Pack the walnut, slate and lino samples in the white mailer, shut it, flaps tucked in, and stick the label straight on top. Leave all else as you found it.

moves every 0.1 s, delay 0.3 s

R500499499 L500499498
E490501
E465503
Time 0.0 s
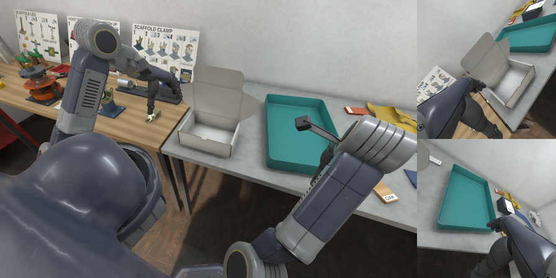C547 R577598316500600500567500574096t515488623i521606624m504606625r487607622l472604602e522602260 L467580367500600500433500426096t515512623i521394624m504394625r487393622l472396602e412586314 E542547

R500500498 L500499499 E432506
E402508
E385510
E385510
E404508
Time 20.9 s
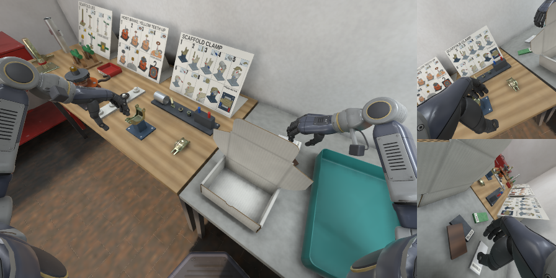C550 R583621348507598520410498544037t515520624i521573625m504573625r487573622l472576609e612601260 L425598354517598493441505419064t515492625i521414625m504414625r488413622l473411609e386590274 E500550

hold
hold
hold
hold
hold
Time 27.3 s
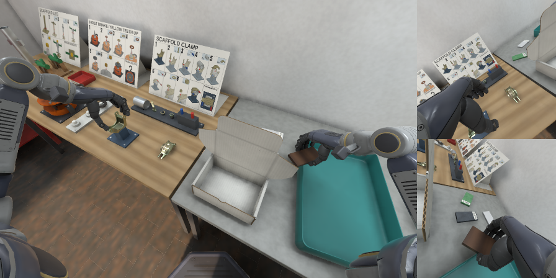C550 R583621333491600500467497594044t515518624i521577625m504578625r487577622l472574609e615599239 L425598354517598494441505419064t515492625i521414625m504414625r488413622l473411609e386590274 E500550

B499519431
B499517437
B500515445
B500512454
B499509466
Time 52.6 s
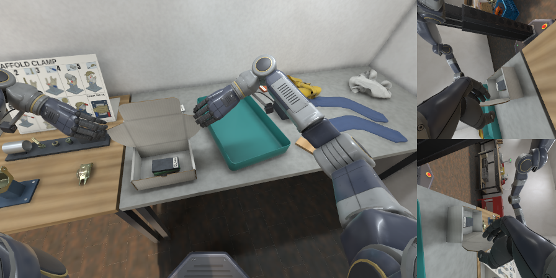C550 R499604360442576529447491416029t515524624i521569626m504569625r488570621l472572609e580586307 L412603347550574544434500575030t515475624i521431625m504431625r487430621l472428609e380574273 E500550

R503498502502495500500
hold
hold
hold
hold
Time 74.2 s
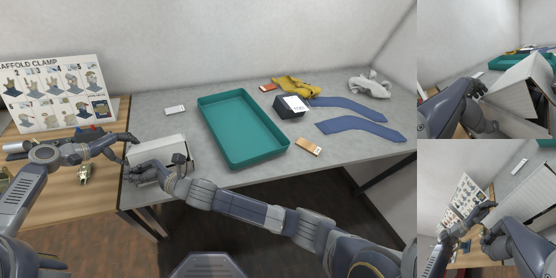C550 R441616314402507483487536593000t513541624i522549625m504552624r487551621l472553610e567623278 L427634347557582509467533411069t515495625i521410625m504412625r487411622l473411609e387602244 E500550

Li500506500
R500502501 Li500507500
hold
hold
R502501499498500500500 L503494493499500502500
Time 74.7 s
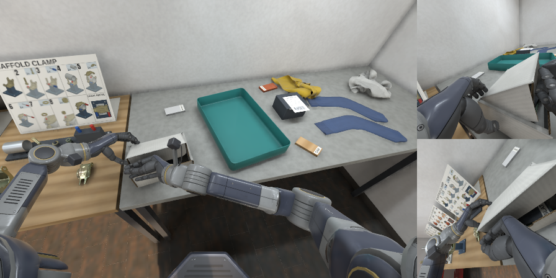C550 R439619319402509482489550586000t513541624i522549625m504551624r487551621l472553610e566617288 L427634347557582509467533411069t515495625i521411625m504412625r487411622l473411609e387602244 E500550

R502502498497500499500 L506488486498500502500i499507501
R502501498498500499500 L509485481498500502500e494490485
R501501498498500500500 L510485478e495489483
R501502498498500500500 L510487477499500501500
R501503498498500499500 L509488477498500502500m500502500
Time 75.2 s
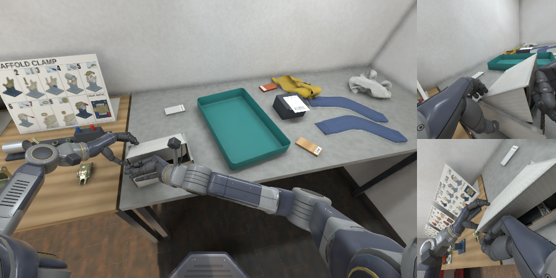C550 R439619319402510482490552585000t513541624i522549625m504552624r487551621l472553610e566617287 L428632344556583508467531411068t515495625i521413625m504411625r487411622l473411609e386601241 E500550

R502504498498499499500 L509490476498500502500i501504500
R502505498498499499500 L510493477497500502500
R502506498497500499500 L509501481495499504500
R502507497496500499500 L507508486494499506500i501503500m500505500e492485496
R501505498 L506508491495500504500m501507500
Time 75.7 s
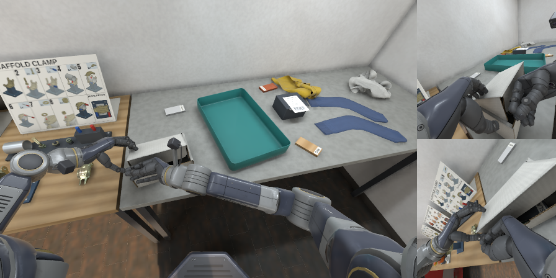C550 R439621319402510482491556582000t513541624i522549625m504552624r487551621l472553610e566617288 L432625333553585507468528410069t515495625i520413626m504410626r487411622l473411609e385596230 E500550

Lm501509500
Li500502500m501511500
Lm501512499r500503500
Lm501513499
R501497497 Li500501500m501514499
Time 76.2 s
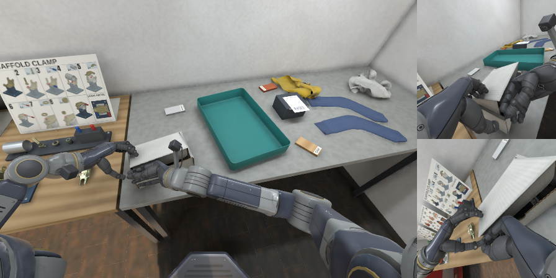C550 R440624318402510483492560580000t513541624i522549625m504553625r488551621l472553610e566618287 L433625328547588505469522407071t515495625i521413625m503406625r487409621l473411609e383591227 E500550

R503496495 Lm501514499
R506493492 L504505496497500501500m501514499r501503501
R510489491 L504505496497498501500i500498500m501514500
R517481496e515491505 L505507494496495502500m500512500
R523474504e521485511 L506510493495493503500
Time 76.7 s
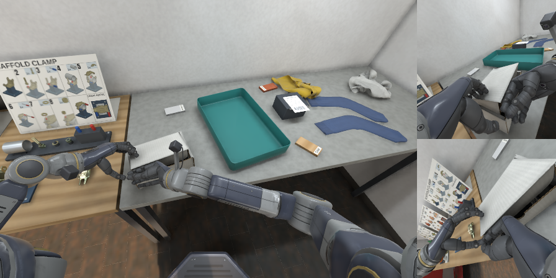C550 R441623316402510483492560580000t513541624i522549625m504553625r488551621l472553610e567618286 L434626328547588505469521407068t515495625i521414625m504409625r487411621l473411609e383591226 E500550

R525472508e522483513 L505512494495495503500m499506500r499500500
R524473509 L503515496495499503500m498505501
R518479507
R511487505 Lm498505502
R504494503 Lm497504503
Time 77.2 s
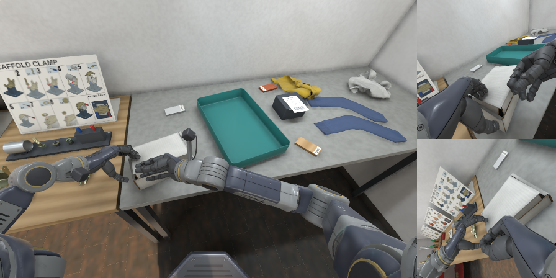C550 R451611318402511482492559580000t513541624i522549625m504553625r488551621l472553610e574614289 L435627327543590507477519404066t515495625i521412625m506415623r489411622l473411609e382589225 E500550

R501498501 Lr498501500
Lm497503504
L501514497m497503504
Lm497502504
Lm496502504
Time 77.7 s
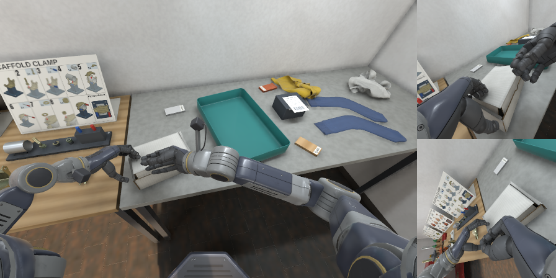C550 R455606320402511482491559580000t513541624i522549625m504553625r488551621l472553610e579610291 L435627327542590508477519405067t515495625i521412625m505415623r488411621l473411609e382589225 E500550

R499500502 Lm496501504
Lr500502501
R499501502 Lm496501504
Lm496500504
Rt501504499
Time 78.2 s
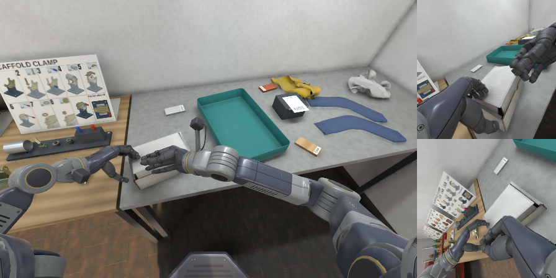C550 R455606320402511482491559580000t513541624i522549625m504553625r488551621l472553610e579610291 L435627327543590508477520405067t515495625i521412625m505414624r487411621l473411609e382589225 E500550

Lm495499503
R502501503501500499500 L502513499r501501500
R506502505502499498500 L501510499
R513503509505499496500 L500504499493500500500m496498503r501501499
R520505515508499494500e519485503 L500497499493499500500r500500499
R527506518512498491500e525478505 L497493498492497499500t500494500i500508500m500509500r500507500l499507500
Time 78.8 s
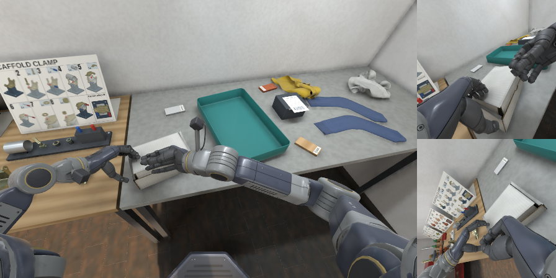C550 R455606320402511482491559580000t513541624i522549625m504553625r488551621l472553610e579610292 L435627327543590508477520405067t515495625i521412625m504413625r487411622l473411609e382589225 E500550

R533507521516498488500e528475503 L494493496490494497500t500490500i500512500m502512498r500512500l499511500
R537508522519497486500 L492493493488492496500t500490500i500512500m503512498r500512500l500510500
R539508523520497486500 L491495491488491496500t500491500i500512500m501512499r500512500l500510500
R539510524520497486500e526474496 L491497492488490496500t500491500i500505500m501506500r500505500l500504500
R539510524520497485500 L490497492487490496500t500490500i500505500m500506500r500505500l500504500
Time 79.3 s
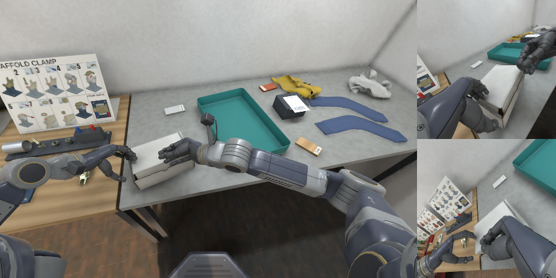C550 R468610328406529483497544590000t513541624i522549625m504553625r488551621l472553610e591600292 L434624324544590500482509402056t515490625i521419625m503419627r488419622l472418610e380584225 E500550

R534513522519497485500 L491500492488491496500t500494499i500505499m500503499l500503500
R526517518517497487500 L494506492490491497500i500502500l500502500e497488501
R515523513515498489500 L497513492491493498500t500499500m500501500l500502500e498494501
R504530507512498491500 L502520492492495498500e500503501
R495534503510499493500 L505525492494496498500e501506501
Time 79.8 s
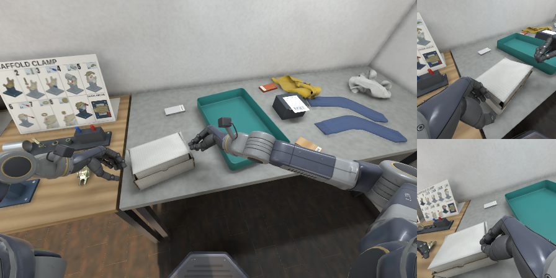C550 R488616341418557493499511599000t513541624i522549625m504553625r488551621l472553610e604588289 L429622320552585489498488401032t515477625i521430625m504430626r488430622l473426610e377577225 E500550

R491534502509499494500 L506526493495496498500
R491528500507499495500 L506522495496497499500
R491520497504500497500 L508516498498499500500
R493512496 L508510500
R495506497 L506505501500500500500
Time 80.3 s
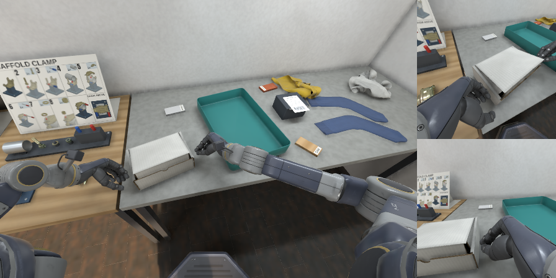C550 R491634347431572506494485599000t513541624i522549625m504553625r488551621l472553610e600599284 L430634316558580483510472405028t515475625i521432625m504432625r487431622l473429610e378578225 E500550

R497502498 L504502501
hold
L502500499500500500500
L502500499
Li500497501
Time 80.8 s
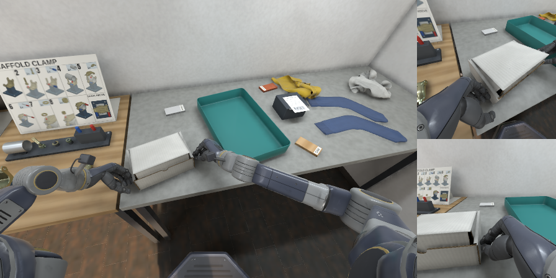C550 R488641347433574509493482598000t513541624i522549625m504553625r488551621l472553610e595606282 L432639316558579482511470405027t515475625i521433625m504432625r487431622l473429610e378580227 E500550

hold
Ri501502500
R498499498 L502499500i501496501
R497498498498499499500 L502497501498500499500
R496493501494499497500e500478524 L501493504494500497500
R494486504489500495500e498460540 L499486507489500494500i501495501
R493482506485500494500 L498481510486501493500i501495500
R493480508484499493500i500501500 L497480512485501492500
R492480509484499493500 L497480513485500491500
